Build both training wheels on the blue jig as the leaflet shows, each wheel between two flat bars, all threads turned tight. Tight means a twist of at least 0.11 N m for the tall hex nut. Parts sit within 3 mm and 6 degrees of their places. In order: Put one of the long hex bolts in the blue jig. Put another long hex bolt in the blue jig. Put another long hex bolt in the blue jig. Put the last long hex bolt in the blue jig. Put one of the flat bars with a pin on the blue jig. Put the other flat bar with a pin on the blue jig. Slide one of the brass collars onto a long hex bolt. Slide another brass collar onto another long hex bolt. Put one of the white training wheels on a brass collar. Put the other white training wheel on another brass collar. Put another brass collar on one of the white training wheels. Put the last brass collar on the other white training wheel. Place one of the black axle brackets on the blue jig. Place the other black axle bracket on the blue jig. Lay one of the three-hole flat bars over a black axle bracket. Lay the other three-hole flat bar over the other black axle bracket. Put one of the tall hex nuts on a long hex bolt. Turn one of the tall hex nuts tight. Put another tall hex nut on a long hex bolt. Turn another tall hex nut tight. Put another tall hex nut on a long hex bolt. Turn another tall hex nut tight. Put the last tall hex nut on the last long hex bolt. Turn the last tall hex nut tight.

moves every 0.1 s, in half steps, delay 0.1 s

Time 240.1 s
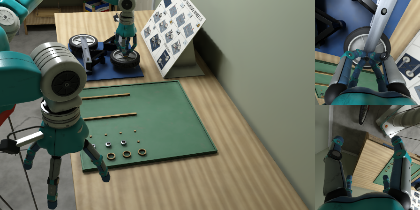C538 R466625357500600500512500599126t500427623i572500623m500572623r428500623e403568322 L480684577500600500531500595012t500511623i514500622m500486623r487500623e411608569

L497496500500616500500
L497496500500616500500
L497496500500614500500
L497498500500616500500
L498498501500616500500
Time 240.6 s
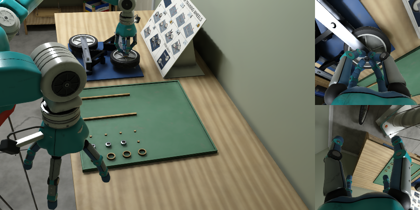C538 R466626357500600500512500599126t500427623i572500623m500572623r428500623e403569322 L480684576500600500598500519012t500511623i514500623m500486623r487500623e411609570

L498496501500614500500
L498496501498614501500
L498496501498616501500
L498498501499616498500
L498498501499616498500
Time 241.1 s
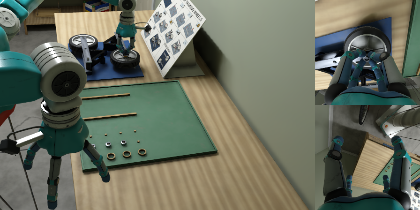C538 R466626357500600500512500599126t500427623i572500623m500572623r428500623e403569322 L480684576499600500564500424012t500511623i514500622m500486623r487500623e411609570

L498496501500616500500
L498496501500616500500
L498498501500616500500
L500496500500616500500i486499493r514499493
L500496500500616500500
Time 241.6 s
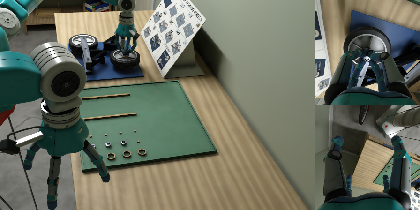C538 R466626357500600500512500599126t500427623i572500623m500572623r428500623e403569322 L479684576500600500464500407012t500511623i514500622m500486623r487500623e410609570

L500498500497612500500
L500498500497596500500i486499493r514499493
L500496500500574500500t500493497i490499495m500512494r511499495
L499496498500542500500t500498499i496500498m500504498r504500498
L499498498500516500500t500501500i501500500m500499500r499500500
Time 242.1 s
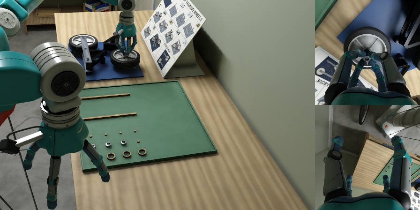C538 R466625357500600500512500599126t500427623i572500623m500572623r428500623e403569322 L479684576500600500406500465012t500511623i514500623m500486623r487500623e410610570

Lt500502500i502500500m500498500r498500500
Lt500503500i503500500m500497500r497500500
Lt500504500i504500500m500496500r496500500
Lt500511499i508500500m500492500r491500499
Li506500501m500494500r492500500
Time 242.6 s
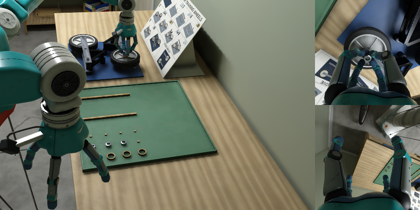C538 R466626357500600500512500599126t500427623i572500623m500572623r428500623e403569322 L479684576500600500405500468021t500516624i518500623m500482623r483500623e410610570

Lt500506500i504500500r495500500
hold
hold
hold
L498496501500472500500
L498494501500440500500
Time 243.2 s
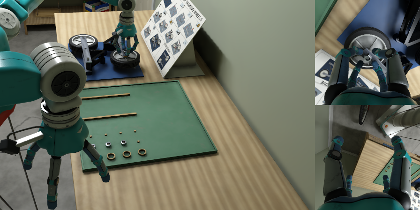C538 R466626357500600500512500599126t500427623i572500623m500572623r428500623e403569322 L479684576500600500406500466033t500523623i523500623m500477623r477500623e410610570

L498496501500412500500
L498498501502396499500
L498498501502386499500
L497496500500384500500
L499496498500386500500
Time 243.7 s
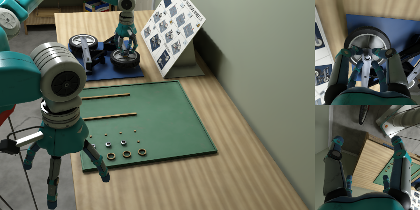C538 R466626357500600500512500599126t500427623i572500623m500572623r428500623e403569322 L479684576500600500467500405033t500523623i523500623m500477623r477500623e410610570

L500498500500386500500
L498498501500384500500
L498498501500384500500
L498496501502384499500
L500496500502386499500
